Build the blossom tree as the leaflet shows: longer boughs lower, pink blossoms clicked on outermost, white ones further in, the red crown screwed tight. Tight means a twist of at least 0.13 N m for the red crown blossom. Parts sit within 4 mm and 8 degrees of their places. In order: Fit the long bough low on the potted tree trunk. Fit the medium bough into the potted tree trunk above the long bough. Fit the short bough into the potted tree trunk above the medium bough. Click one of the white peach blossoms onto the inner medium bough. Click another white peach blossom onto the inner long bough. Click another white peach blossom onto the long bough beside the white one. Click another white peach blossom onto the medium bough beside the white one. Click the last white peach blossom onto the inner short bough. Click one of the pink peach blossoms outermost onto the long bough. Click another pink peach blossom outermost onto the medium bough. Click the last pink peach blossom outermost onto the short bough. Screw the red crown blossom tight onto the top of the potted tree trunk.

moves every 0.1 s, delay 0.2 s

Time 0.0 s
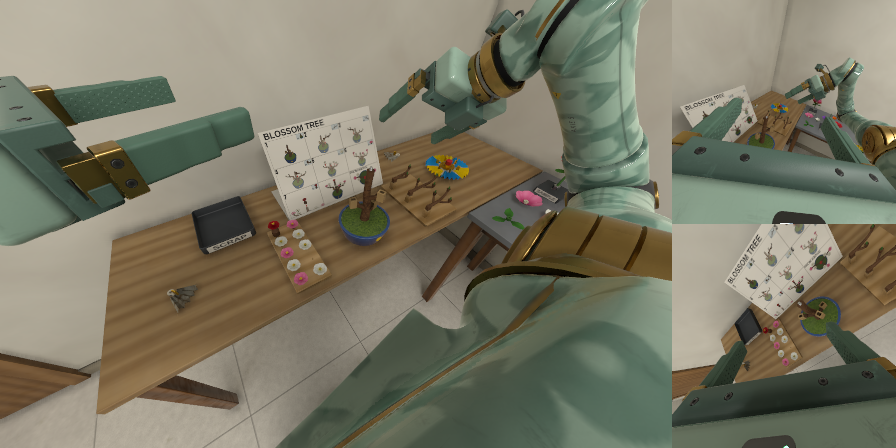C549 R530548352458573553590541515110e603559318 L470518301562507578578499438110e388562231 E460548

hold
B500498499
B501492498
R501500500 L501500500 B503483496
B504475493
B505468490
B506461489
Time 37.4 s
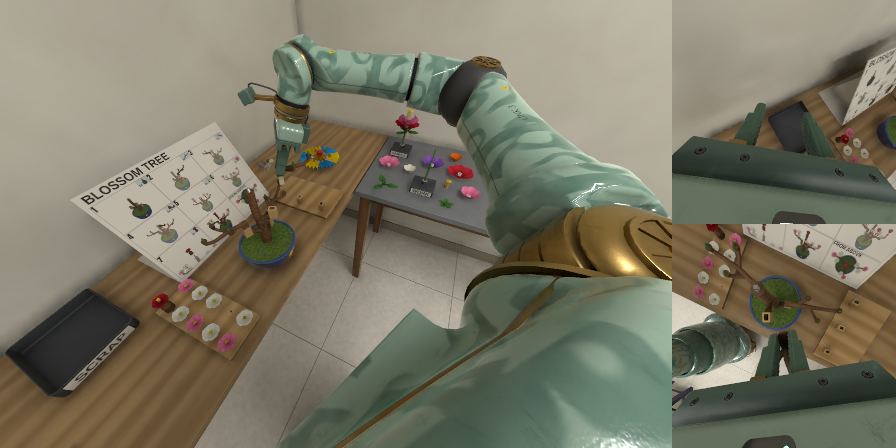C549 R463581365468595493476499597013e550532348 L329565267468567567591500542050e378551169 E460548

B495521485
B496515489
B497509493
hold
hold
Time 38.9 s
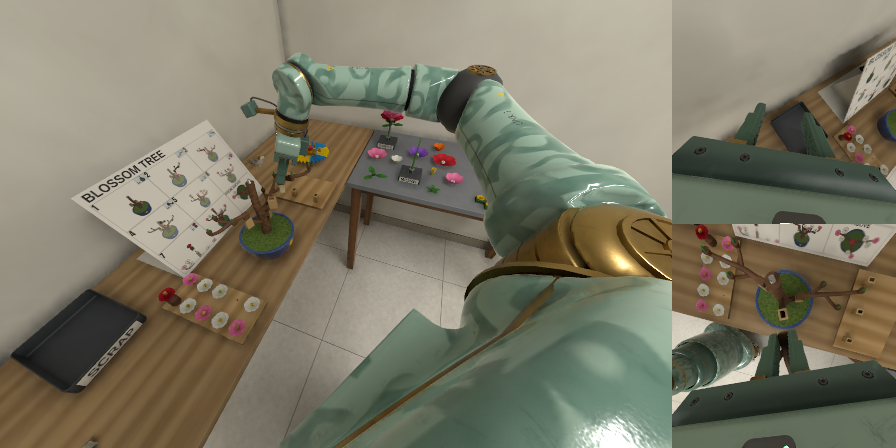C549 R462588364469595497490500599013e550535348 L329565267468567567591500542050e378551169 E460548

R501500500
hold
hold
R501500500
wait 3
R494500499
R487502499499500500500
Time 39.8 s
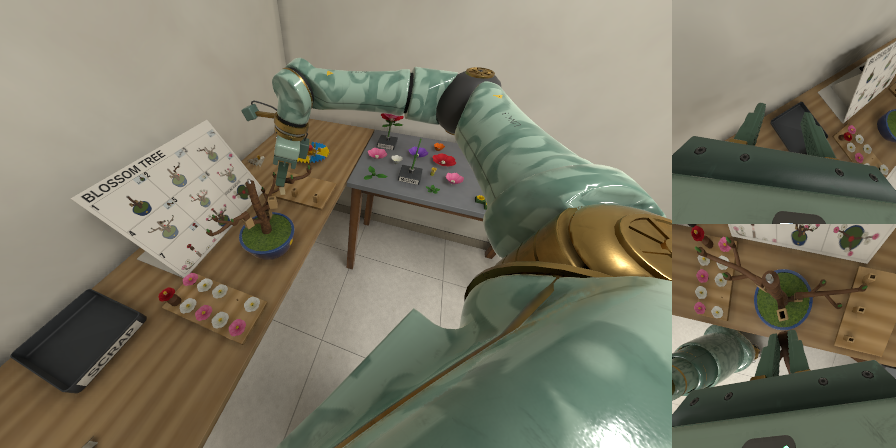C549 R462589364469595497491500600013e550535348 L329565267468567567591500542050e378551169 E460548

R483503498
R484504498
R489506499
R495507500
R499508500500500501500
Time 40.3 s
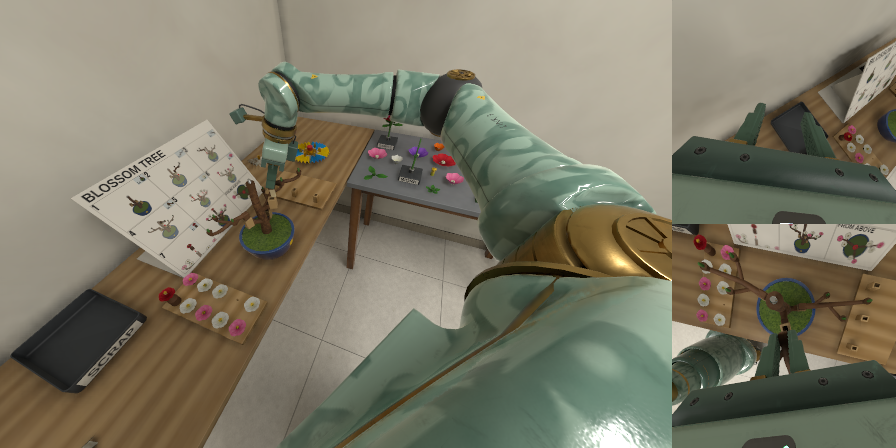C549 R455591364469595496491501600013e543536348 L329565267468567567591500543050e378551169 E460548

R500509500
R501511500
R501512500
R501512499
R501510499
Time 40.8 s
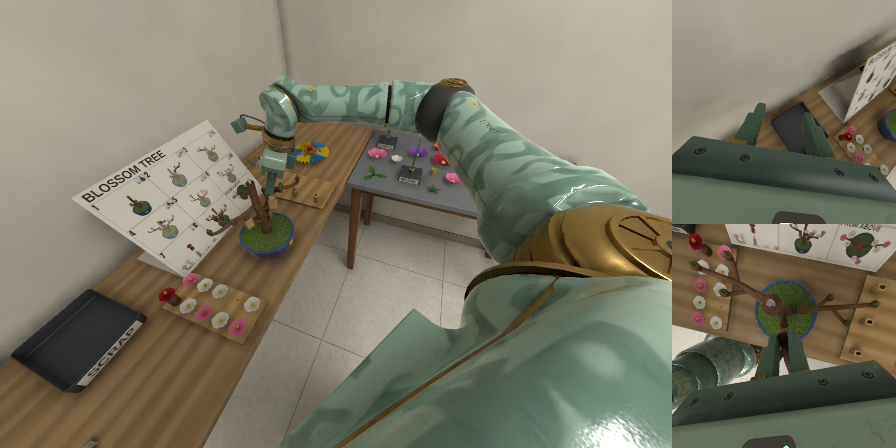C549 R454596364468595496491501600013e542539348 L329565267468567567591500542050e378551169 E460548

R501506500
hold
hold
hold
R500500500500500500500
hold
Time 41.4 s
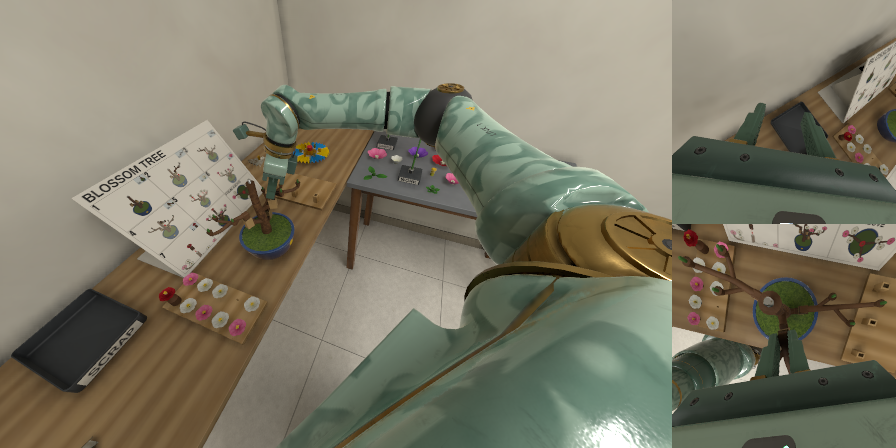C549 R454599364468595497491500600013e542541349 L329565267468567567591500542050e378551170 E460548

hold
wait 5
R500499500500500500516
hold
hold
hold
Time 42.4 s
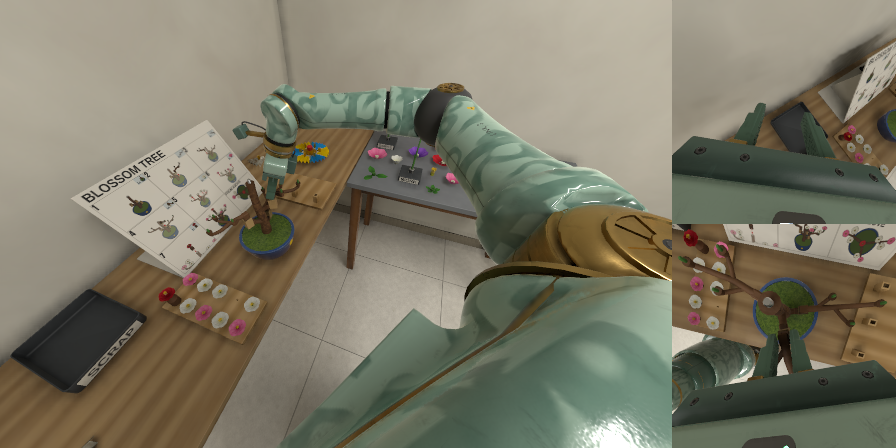C549 R454599364468595496491500600029e542541348 L329565267468567567591500542050e378551169 E460548

hold
R503495500
R507486500
R510477498
R511471494500499500506
R506480480500498502500
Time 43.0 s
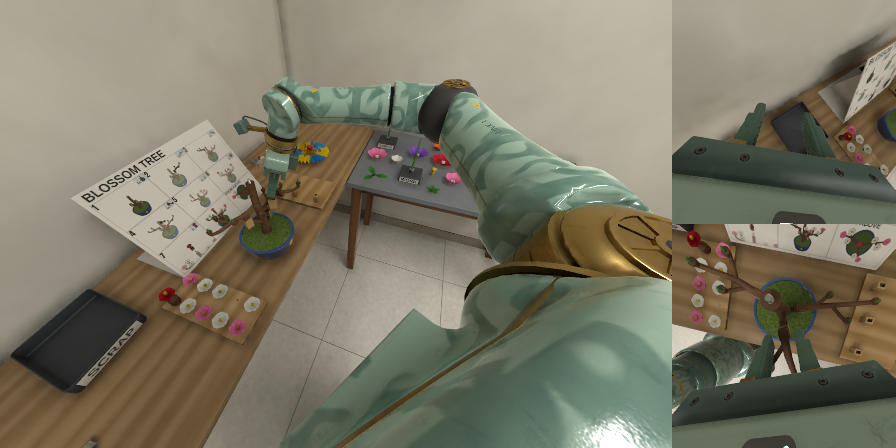C549 R456595364468595497491500600029e543539348 L329565267468567567591500542050e378551169 E460548

R498499462499497505504
R493514452499496507500
R491520451499495508505
R490523452498495509500
R489526453498494510503
